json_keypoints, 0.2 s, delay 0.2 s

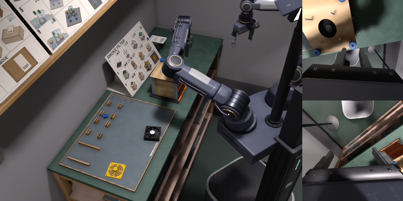R 362 -106 327, 0 0 -100, 0 100 0, 110. L 546 147 225, -1 0 -100, 32 -95 0, 36. Base. Camera -674 1019 1345, 64 -33 -70, -52 -85 -7
{"right": {"points": [362.2, -105.5, 447.5, 361.9, -170.5, 327.5, 361.9, -40.5, 327.5]}, "left": {"points": [546.7, 147.3, 345.4, 554.7, 120.3, 225.4, 537.0, 173.3, 225.3]}, "base": [0.0, 0.0, 0.000]}

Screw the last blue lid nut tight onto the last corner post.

{"right": {"points": [360.0, -107.3, 448.0, 359.9, -172.3, 328.1, 359.9, -42.3, 328.0]}, "left": {"points": [544.7, 145.7, 346.4, 552.7, 118.7, 226.4, 534.9, 171.7, 226.3]}, "base": [15.3, 6.0, 0.044]}
